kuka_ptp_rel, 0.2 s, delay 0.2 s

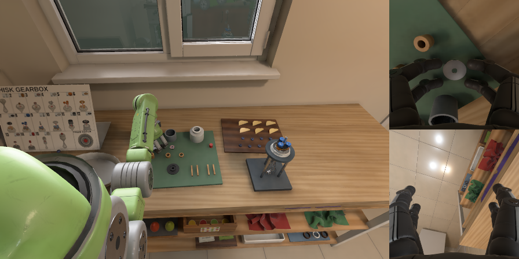R joints 30 1 97 20 109 160 29, 473 -425 185, 0 0 -100, 64 77 0, 126, tips 18 -74 147, 18 74 147, -18 74 147, -18 -74 147. L joints 32 10 58 32 43 -124 -92, 510 466 10, 0 0 -100, 23 97 0, 36, tips 19 26 131, 18 -26 131, -18 -26 131, -18 26 131. Torso joints 695. Base. Head 28 46. Camera 105 38 703, 61 33 -72, 47 -88 0

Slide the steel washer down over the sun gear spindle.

R: PTP_REL {A1 -0.05, A2 0.08, A3 -0.08, A4 -0.02, A5 -0.02, A6 0.00, A7 0.04}
L: PTP_REL {A1 0.00, A2 0.14, A3 -0.27, A4 -0.04, A5 -0.15, A6 0.24, A7 -0.14}
L: GRIP(35.8)
